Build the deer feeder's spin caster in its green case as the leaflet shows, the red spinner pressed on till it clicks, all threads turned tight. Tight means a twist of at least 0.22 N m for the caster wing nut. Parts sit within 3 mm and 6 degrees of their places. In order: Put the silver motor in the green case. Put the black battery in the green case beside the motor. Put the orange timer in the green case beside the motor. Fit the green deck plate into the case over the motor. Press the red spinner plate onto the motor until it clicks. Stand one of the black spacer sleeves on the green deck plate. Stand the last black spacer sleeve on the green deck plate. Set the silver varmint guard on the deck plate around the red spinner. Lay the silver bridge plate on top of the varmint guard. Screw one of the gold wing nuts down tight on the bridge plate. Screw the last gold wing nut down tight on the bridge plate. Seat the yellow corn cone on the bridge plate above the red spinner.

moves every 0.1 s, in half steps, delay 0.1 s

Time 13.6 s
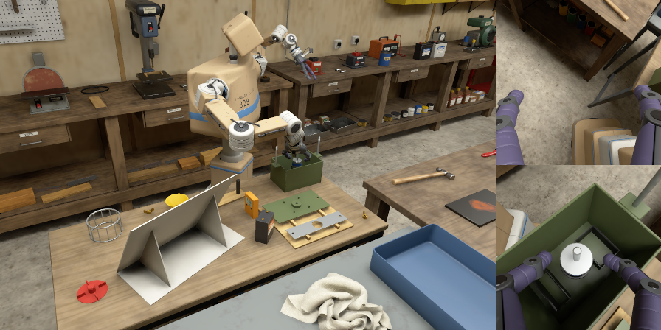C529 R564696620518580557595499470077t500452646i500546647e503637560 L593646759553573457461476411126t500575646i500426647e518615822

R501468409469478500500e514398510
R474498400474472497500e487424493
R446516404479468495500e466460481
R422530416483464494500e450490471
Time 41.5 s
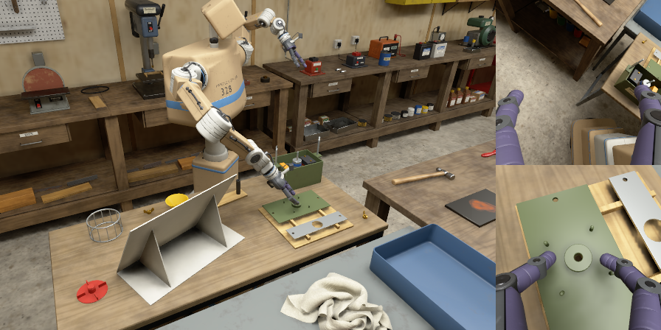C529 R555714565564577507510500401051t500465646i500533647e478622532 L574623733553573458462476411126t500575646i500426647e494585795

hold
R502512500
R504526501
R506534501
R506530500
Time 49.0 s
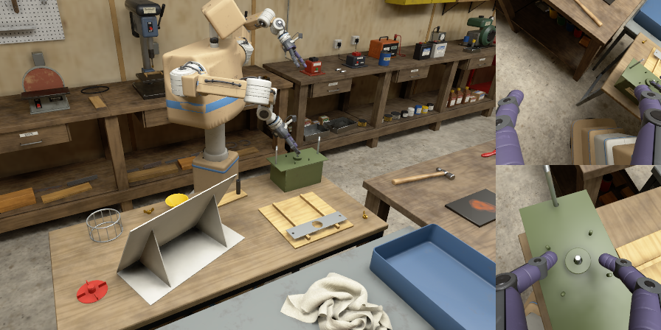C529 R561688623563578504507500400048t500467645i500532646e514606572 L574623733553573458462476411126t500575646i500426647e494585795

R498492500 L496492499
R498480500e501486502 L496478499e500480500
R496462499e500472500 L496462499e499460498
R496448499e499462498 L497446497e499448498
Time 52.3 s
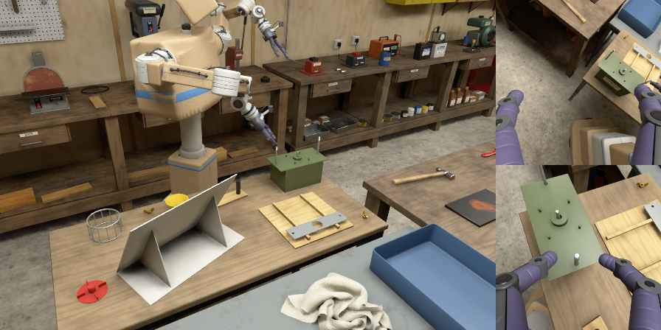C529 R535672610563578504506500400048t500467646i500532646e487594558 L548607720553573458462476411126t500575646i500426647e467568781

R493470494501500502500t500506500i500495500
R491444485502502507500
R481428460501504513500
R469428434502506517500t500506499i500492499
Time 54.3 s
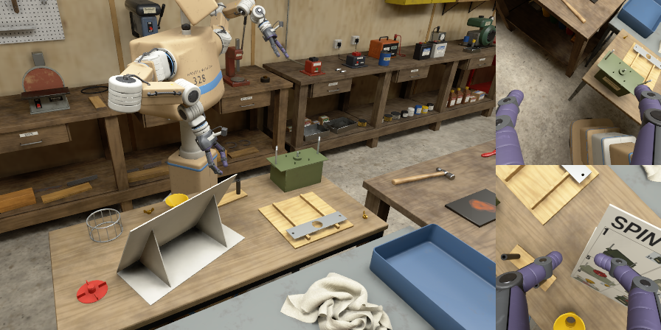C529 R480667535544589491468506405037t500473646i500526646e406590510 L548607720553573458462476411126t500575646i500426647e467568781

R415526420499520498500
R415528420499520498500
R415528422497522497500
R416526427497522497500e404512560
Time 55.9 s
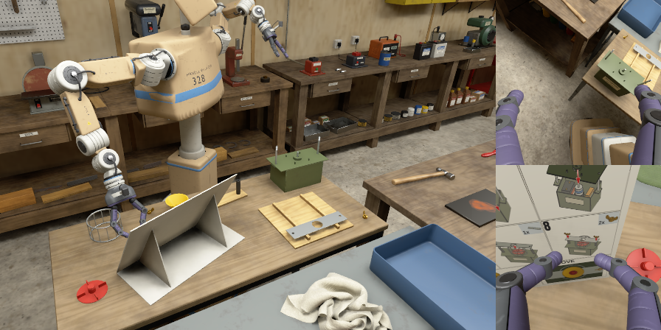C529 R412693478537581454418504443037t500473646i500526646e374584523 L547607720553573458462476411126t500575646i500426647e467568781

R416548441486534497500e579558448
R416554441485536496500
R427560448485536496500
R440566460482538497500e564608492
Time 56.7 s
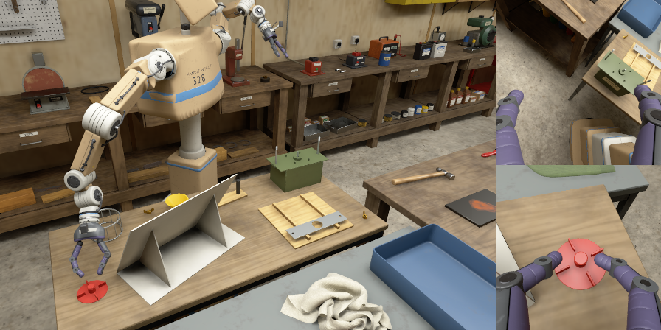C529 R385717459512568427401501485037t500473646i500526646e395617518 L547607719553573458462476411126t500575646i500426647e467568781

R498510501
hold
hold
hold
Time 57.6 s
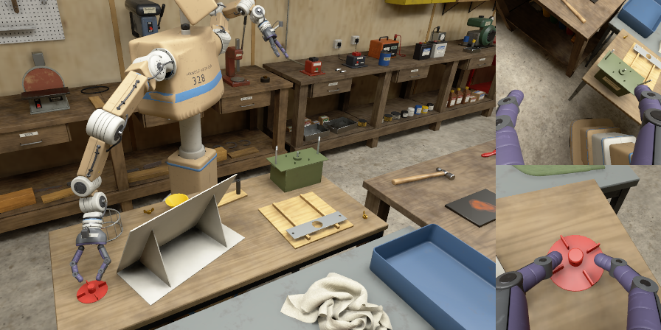C529 R385719459509567426401500488037t500473646i500526646e396618518 L548607719553573458462476411126t500575646i500426647e467568781

R509524490498500501500
R507530487
R503528488
R500516494
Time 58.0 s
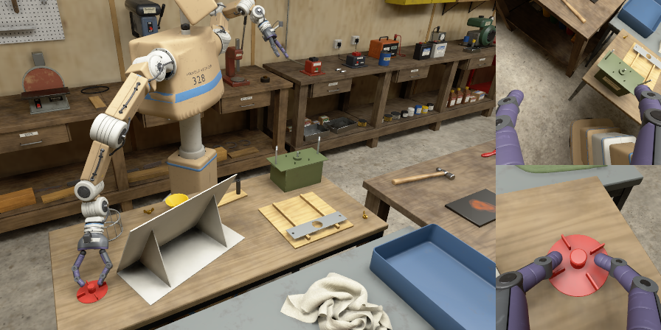C529 R386724456509566426401500487037t500473646i500526646e397625521 L548607719553573458462476411126t500575646i500426647e467568781

hold
R500498502
hold
Rt500506500i500495500
Rt500512500i500489500
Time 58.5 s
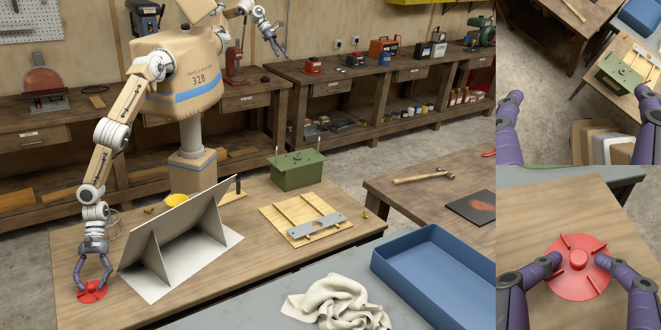C529 R386726456509566426401500488037t500473646i500526646e397626522 L548607719553573458462476411126t500575646i500426647e467568781

R500498500t500512500i500489500
Rt500502499i500497499
Rt500507497i500490496
Rt500513494i500481492
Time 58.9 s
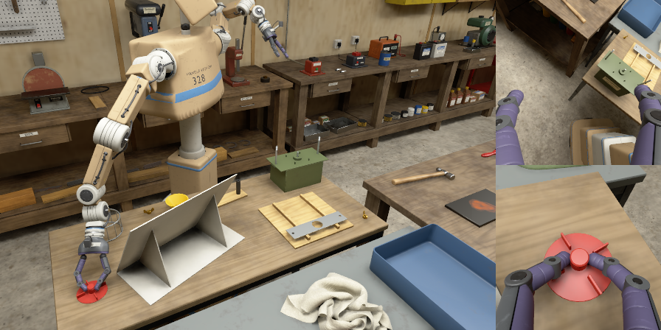C529 R386726456509566426401500488019t500482646i500518646e398626522 L548607719553573458462476411126t500575646i500426647e467568781

Rt500516494i500478491
Rt500515494
R500492502
R498472501e485468488
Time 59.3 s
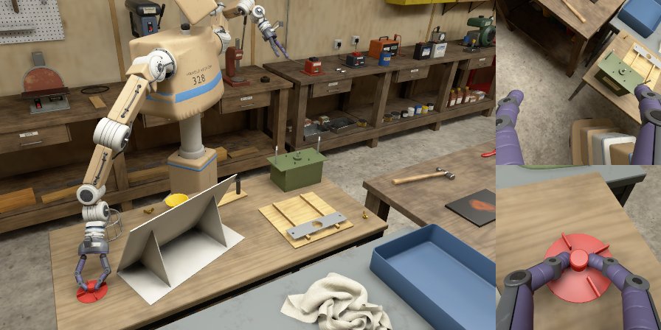C529 R386726456509566426401500488015t500485645i500516645e397626522 L548607719553573458462476411126t500575646i500426647e467568781

R500444500500500498500e475438475
R506414493501498496500
R514394487504498493500
R520386478506498493500
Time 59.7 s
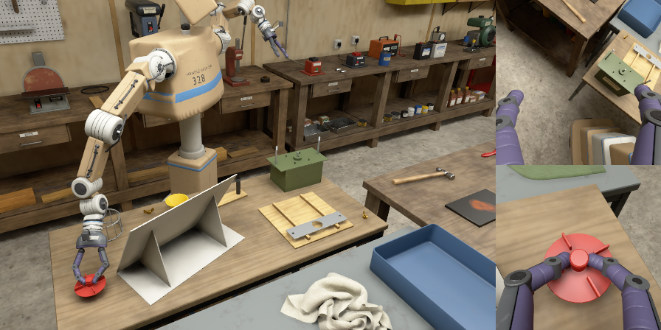C529 R387714455510567426401501487015t500485645i500516645e393609516 L547607719554573458462477411126t500575646i500426647e467568781

R526386472506498493500
R534392463504496493500
R541394459504496491500
R549400455506496491500
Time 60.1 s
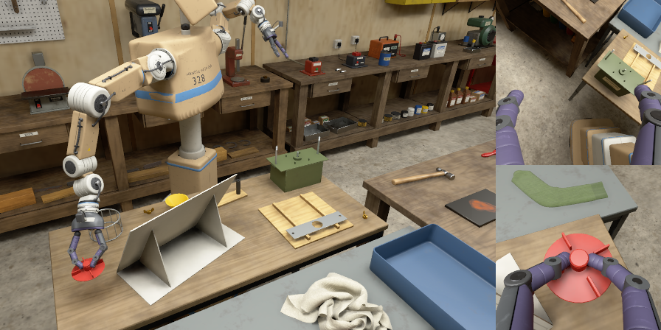C529 R393692449514568428401506486015t500485645i500516645e387588515 L548607719554573458462477411126t500575646i500426647e467568781

R555404454506496493500
R561412454506494493500
R566416453506494493500
R570420454506494493500
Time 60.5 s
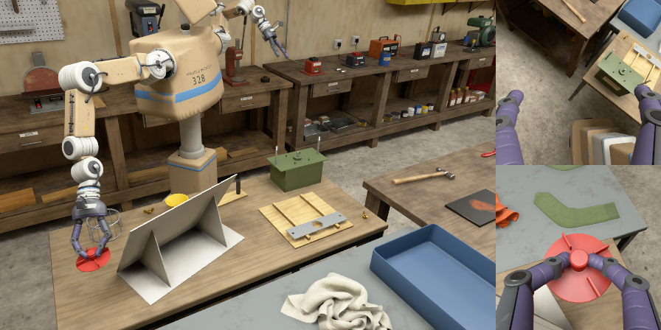C529 R405674439520571432402512483015t500485645i500516645e384577518 L547607719553573458462477411126t500575646i500426647e467568781

R577424458506494493500
R584426462506494493500
R587432469506492493500
R593434474505490495500
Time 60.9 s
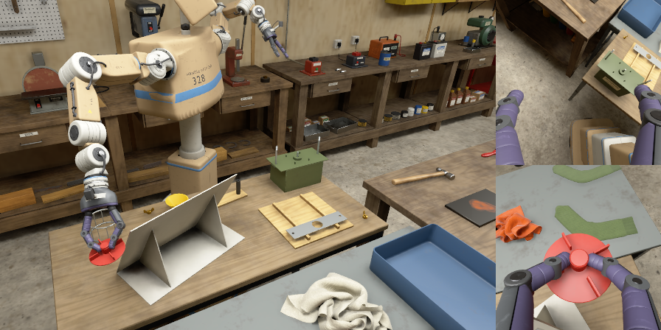C529 R421659430526572436403517480015t500485645i500516645e386576517 L548607719553573458462477411126t500575646i500426647e467568781

R597438484505490495500
R602444495505490495500e530534481
R602448505505488497500e532546481
R605452519505486497500e536558480
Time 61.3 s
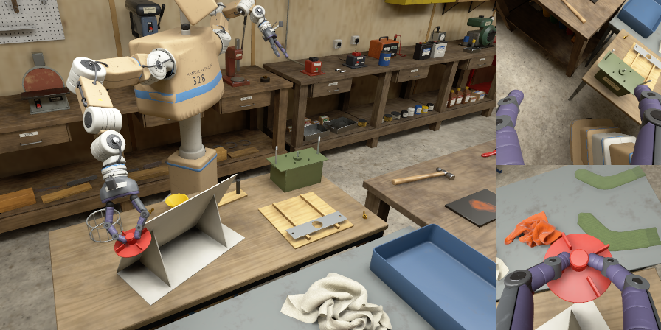C529 R441648427532574441406520474015t500485645i500516645e392582514 L548607719553573458462477411126t500575646i500426647e467568781

R602458530503486497500
R600462544503484497500
R595468555502484499500
R590472567502482500500
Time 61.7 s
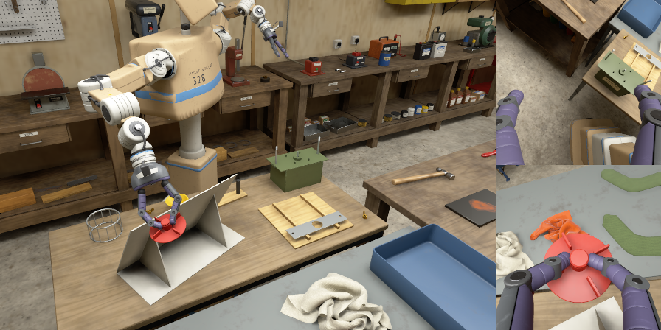C529 R463640433540575447409523464015t500485645i500516645e400592511 L548607719553573458462477411126t500575646i500426647e467568781

R584478573500482500500
R579484580500484500500
R573488585500484498500
R571490593500482498500
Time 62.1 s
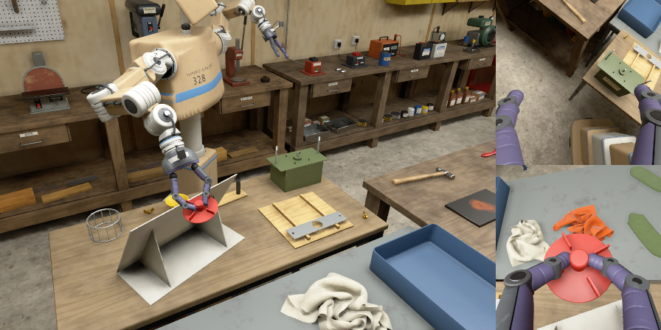C529 R480637448545575452414522454015t500485645i500516645e405596510 L548607719553573458462477411126t500575646i500426647e467568781

R565492593500484500500
R561496598500484502500e528506497
R557496599498484500500e521494497
R554498603498482500500e521490497
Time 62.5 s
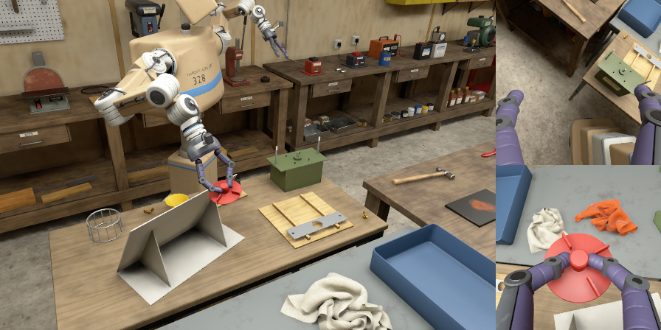C529 R496636470551574457420522443015t500485645i500516645e410597509 L548607719553573458462477411126t500575646i500426647e467568781

R550502604500482500500e530492497
R546502603500484500500e538492497
R544504604498484500500e542490498
R541504606498484501500e550490498
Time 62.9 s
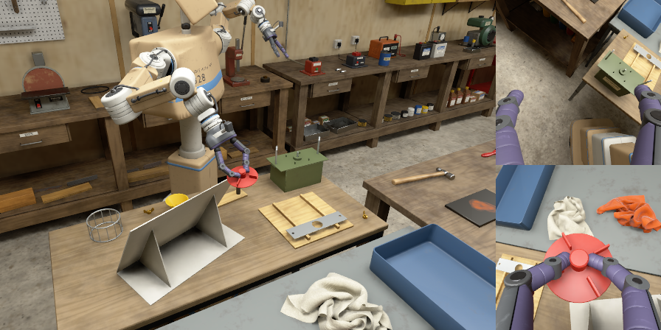C529 R506637492556574462428521434015t500485645i500516645e417596509 L548607719553573458462476411126t500575646i500426647e467569781

R539506607498484501500e554484499
R538506609496484501500e565480504
R538508611496484499500e570472510
R534508610498484500500e574470511
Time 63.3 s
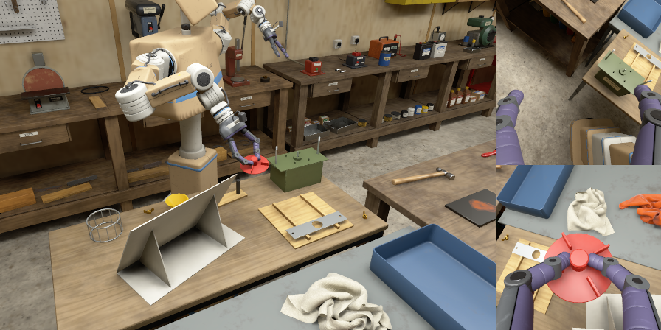C529 R514639514559573466435518426015t500485645i500516645e430592510 L548607720553573458462476411126t500575646i500426647e467569781

R531508611498484500500e584464519
R528510608496484501500e592460530
R527512610496484501500e597450541
R526512610496484501500e594442551
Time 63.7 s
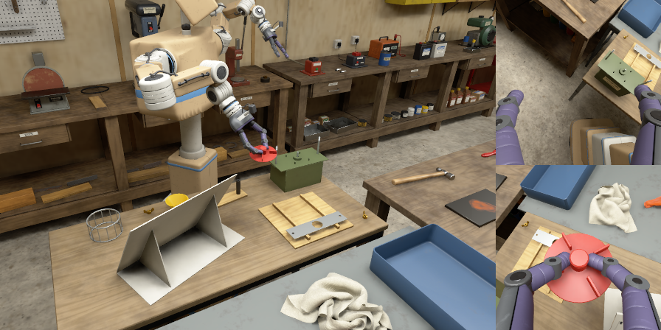C529 R520641533562572470443516420015t500485645i500516645e448583515 L548607720553573458462476411126t500575646i500426647e467569781

R524514609496484501500e597442566
R523514611496484501500e598442583
R521518613496484499500e594444599
R519518612496484499500e585446611
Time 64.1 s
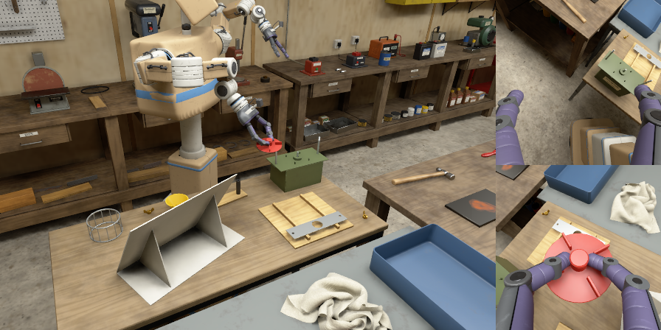C529 R527645559566571475453513412015t500485645i500516645e468571532 L548607720553573458462476411126t500575646i500426647e467569781

R517520610494482500500e574452622
R515520609494482500500e562462629
R515522609494482499500e549474630
R513526609494482499500e540496624
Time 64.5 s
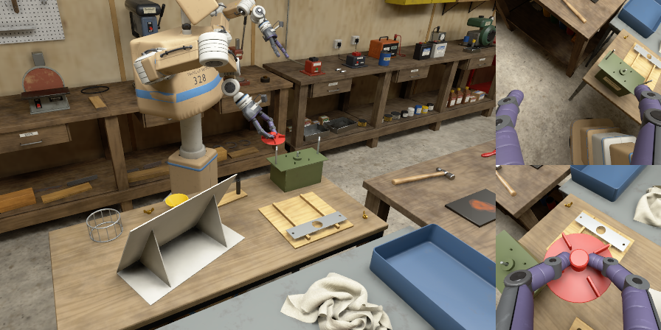C529 R531649579568570479463509408015t500485645i500516645e482563559 L548607720553573458462476411126t500575646i500426647e467569781

R511530608494480499500e533516612
R508536605492478498500e528536592
R508540597492478498500e525556572
R504544573490478498500e520564542
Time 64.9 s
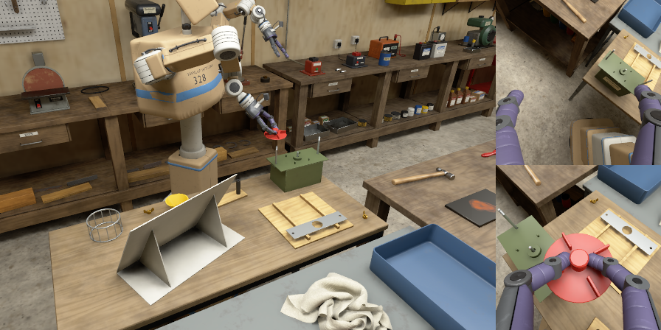C529 R534656601572568485476504403015t500485645i500516645e488569579 L548607720553573458462476411126t500575646i500426647e467569781

R500542548492480498500e514560516
R497528520494488499500e508542502
hold
R496498499500498498500
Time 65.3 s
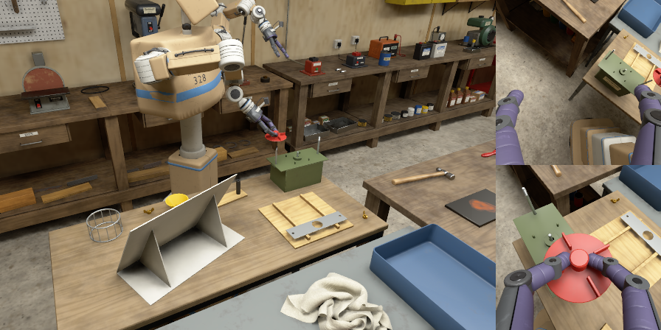C529 R535664610574567490487499401015t500485645i500516645e490578581 L548607720553573458462476411126t500575646i500426647e467569781

hold
hold
hold
hold
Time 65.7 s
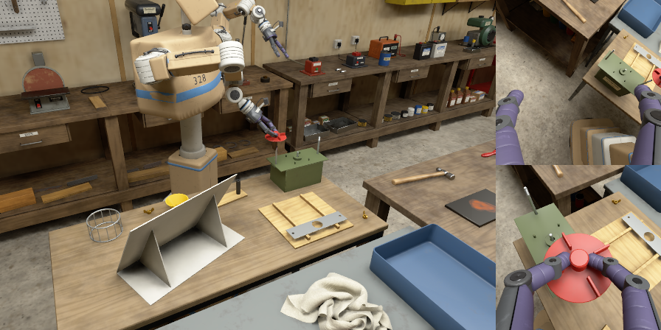C529 R535664610574567490487500401015t500485645i500516645e490578581 L548607720553573458462476411126t500575646i500426647e467569781

R495498497
hold
R495498497
hold
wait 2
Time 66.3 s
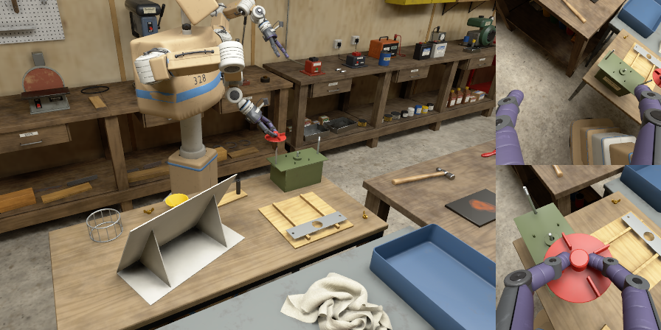C529 R535664610574567490487500401015t500485645i500516645e490578580 L548607720553573458462476411126t500575646i500426647e467569781

Re501508494
Re503526480
Re505540474
Re504542476
hold
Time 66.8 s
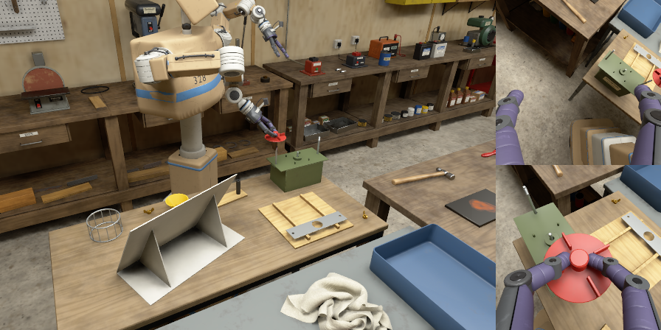C529 R535664610574567490487500401015t500485645i500516645e490584576 L548607720553573458462476411126t500575646i500426647e467569781

hold
hold
hold
hold
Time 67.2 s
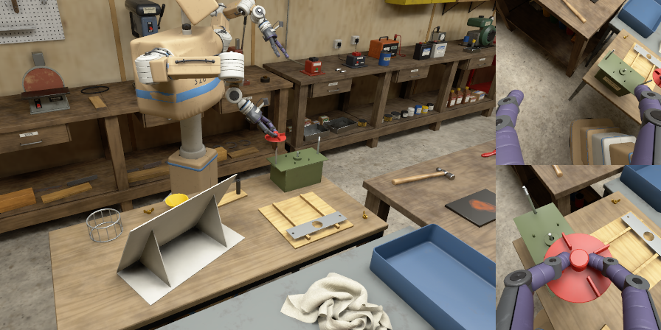C529 R535664610574567490487500401015t500485645i500516645e490585576 L548607720553573458462476411126t500575646i500426647e467569781

B501501500
B507508501
B517519501
B527531502
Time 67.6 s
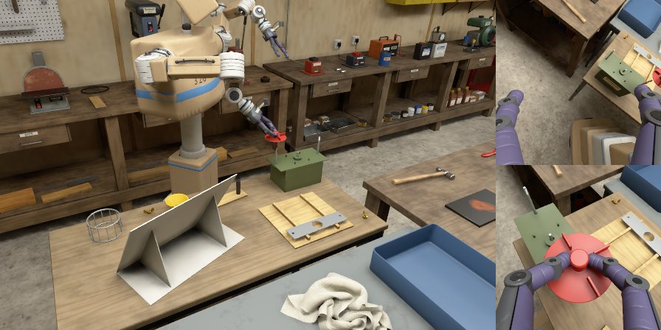C529 R536663610574566491487500401015t500485645i500516645e494585578 L549606721554573458462477411126t500575646i500426647e471569783

R507500504500500502500 B533539503
B535541503
B531537503
B523528502
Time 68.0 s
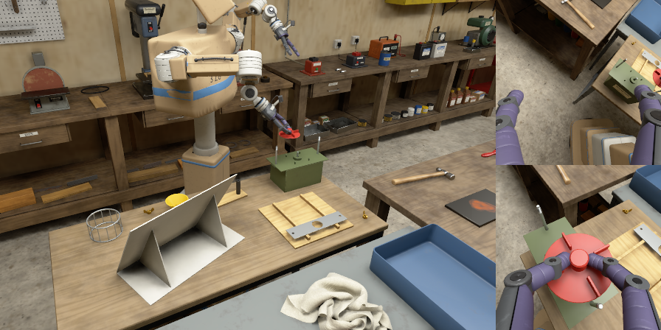C529 R556664622574567491488499401015t500485645i500516645e513585587 L569607732553573458463476410126t500575646i500426647e488569793

B513515501
hold
hold
hold
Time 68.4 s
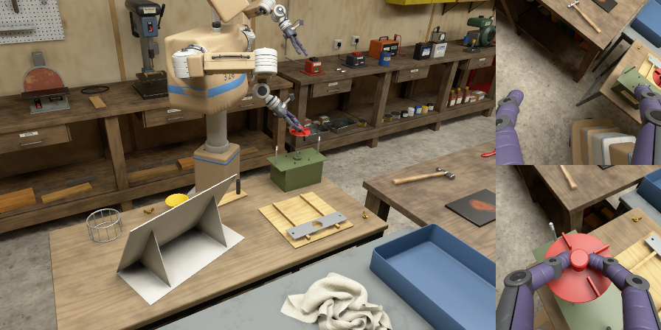C529 R562664624574567491488500401015t500485645i500516645e518585589 L573607735554573458463477410126t500575646i500426647e491569795

hold
hold
hold
hold
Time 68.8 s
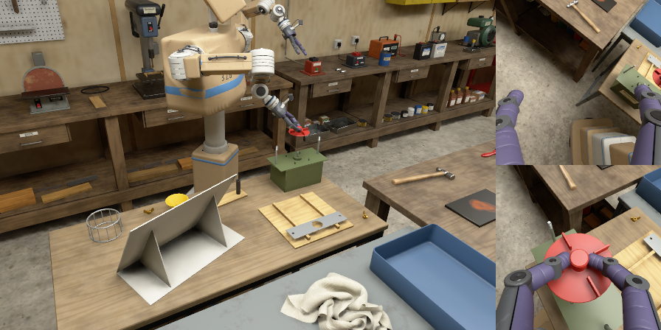C529 R562664625574567491488500401015t500485645i500516645e518585590 L574607735554573458463476410126t500575646i500426647e492569796

R493496496
hold
hold
R509500498502494500500
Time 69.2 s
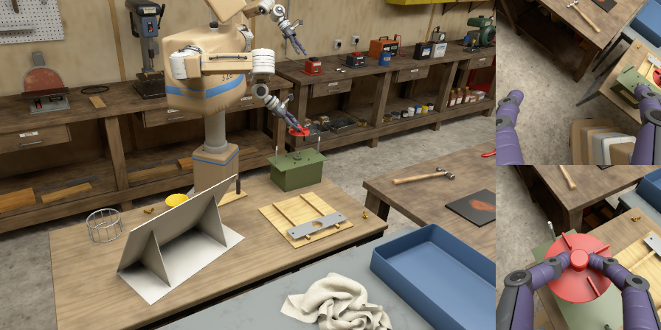C529 R562664624574567491488500401015t500485645i500516645e518585590 L574607735554573458463476410126t500575646i500426647e492569796

R520506495502488499500
R525532490504486499500
R521562489504488499500
R502578492500496500500
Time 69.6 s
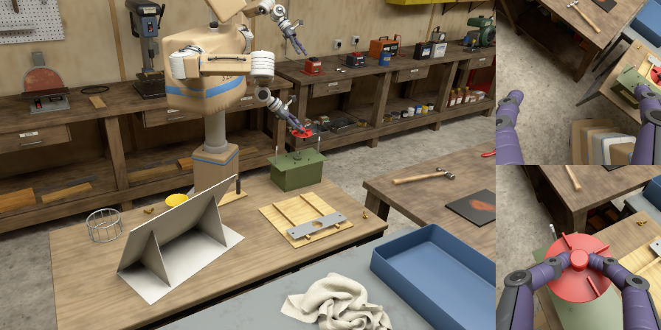C529 R566668624574567497495501400015t500485645i500516645e517589580 L574607735554573458463476410126t500575646i500426647e492569796

R478580496498506500500
R467560502498512500500
R468534502498514500500
R479514501500510500500
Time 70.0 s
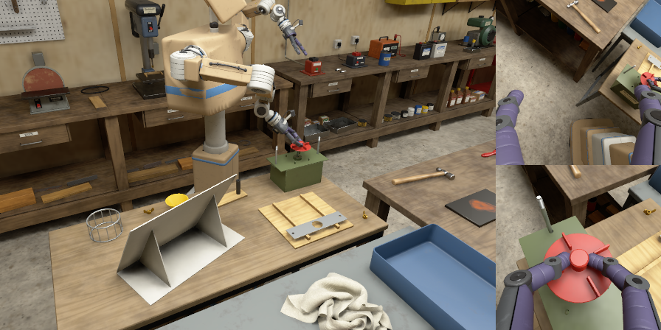C529 R563683623574567493491500400015t500485645i500516645e516601585 L574607735554573458463476410126t500575646i500426647e492569796

hold
R497498497500502500500
hold
hold
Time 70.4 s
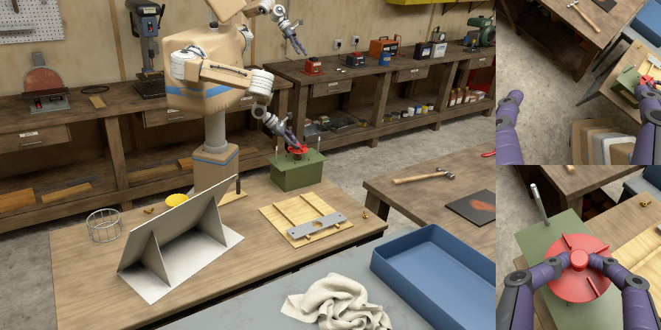C529 R562684623574567491487500401015t500485645i500516645e516603586 L574607735554573458463476410126t500575646i500426647e492569796

hold
hold
R498496500
R498496501
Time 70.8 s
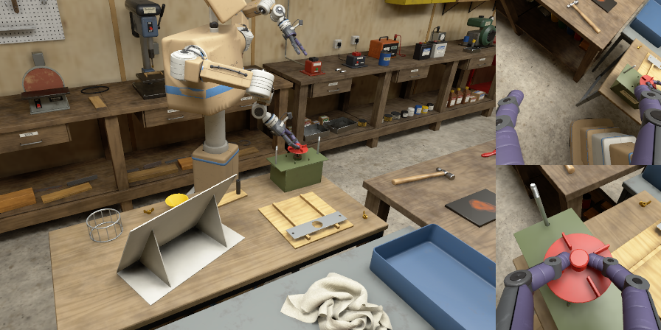C529 R562684623574567491487500401015t500485645i500516645e516603586 L574607735554573458463476410126t500575646i500426647e492569796

hold
hold
hold
R497504497500494500500
R499512498502490500500
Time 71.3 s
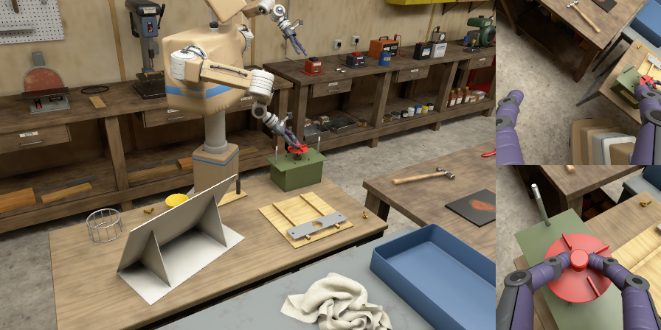C529 R562684624574567491487500401015t500485645i500516645e516603586 L574607735554573458463476410126t500575646i500426647e492569796

R499518498e499502481
R497518497502496499500e495512486
R496512499
hold
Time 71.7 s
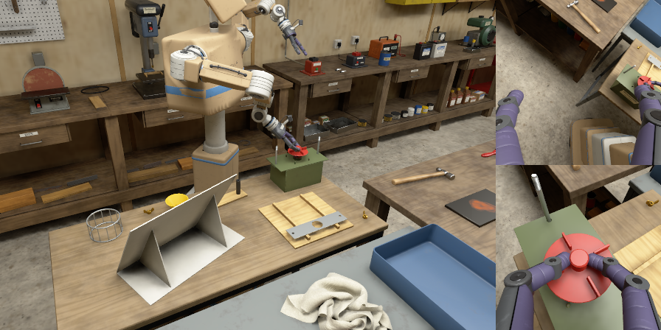C529 R562688623574567495492501400015t500485645i500516645e516604583 L574607735554573458463476410126t500575646i500426647e492569796

R496498499
hold
hold
hold
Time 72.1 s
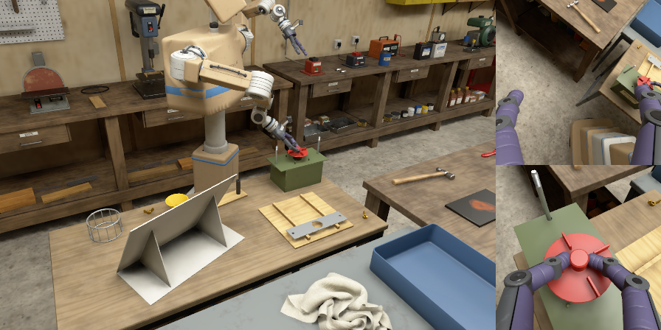C529 R562688624574567495492501400015t500485645i500516645e516604583 L574607735554573458463476410126t500575646i500426647e492569795

R496506499500500502500t500524487i500468483
R498516500500498502500t500533480i500457472
R498520500t500533479i500456471
R497518497i500455470e499510498
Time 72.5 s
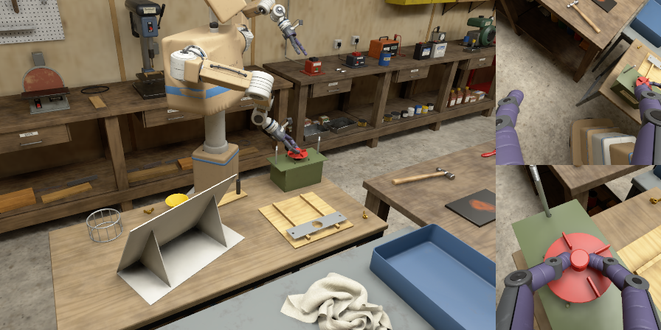C529 R562691624574567495493501400013t500486645i500516645e516604584 L574607735554573458463476410126t500575646i500426647e492569796

R496516499e496518493
R497516497e494520492
R495522497e495520497
R495524497t500531481i500454468e495518497
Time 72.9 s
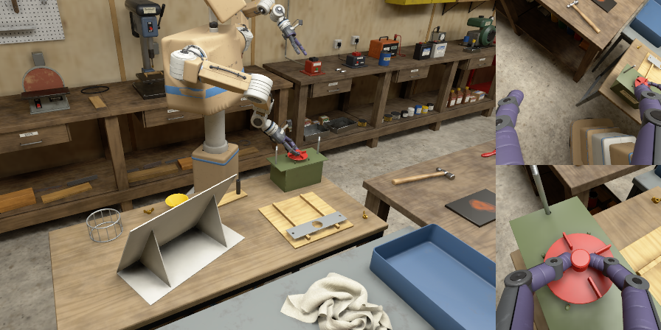C529 R562693624575566495493501400013t500487644i500516645e515607582 L573607735554573458463476410126t500575646i500426647e492569796

R495514497e494516490
R495500497e495510486
R495488497
R495478497
